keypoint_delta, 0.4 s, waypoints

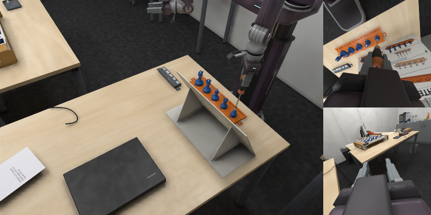R -65 688 1394, -99 9 9, 9 0 100, 50. L 354 702 781, 1 100 0, -5 0 -100, 29. Base. Camera 942, 0 75 67, 100 0 0

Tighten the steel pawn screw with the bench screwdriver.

R500500500 L500500501510499504490499494 B500500500
